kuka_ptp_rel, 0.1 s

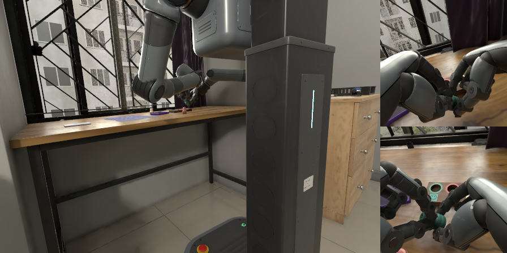R joints 19 46 -30 107 55 -52 56, 590 -129 819, -11 65 -75, 98 -3 -17, 9, tips 16 29 123, 25 64 124, 6 45 64, -14 43 56. L joints 27 13 -53 97 -11 -58 82, 583 -109 847, 26 -45 -85, -96 -9 -25, 0, tips 18 -37 121, 24 -48 122, 6 -59 125, -13 -40 59. Torso joints 603. Base. Camera -379 471 854, 84 -52 -16, -53 -84 -5

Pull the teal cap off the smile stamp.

R: GRIP(0.0)
L: PTP_REL {A1 0.10, A2 0.06, A3 0.17, A4 0.29, A5 0.26, A6 -0.27, A7 -0.23}
L: GRIP(0.0)
L: SET_thumb({thumb_x 0.5, thumb_y -1.9, thumb_z -1.5})
L: SET_index({index_x -0.1, index_y 2.4, index_z -1.6})
L: SET_middle({middle_x 0.0, middle_y 1.3, middle_z -1.0})
